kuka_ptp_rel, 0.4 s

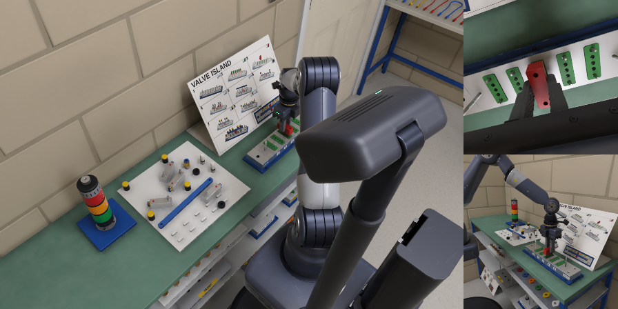R joints 43 49 75 -1 56 -43, 441 -352 878, -1 -1 -100, 2 -100 1, 21. Torso joints 498. Base. Camera -132 506 1904, 46 -46 -76, -71 -71 0

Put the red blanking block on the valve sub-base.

PTP_REL {A1 0.21, A2 0.14, A3 0.41, A4 0.00, A5 -0.55, A6 -0.21}
GRIP(0.0)
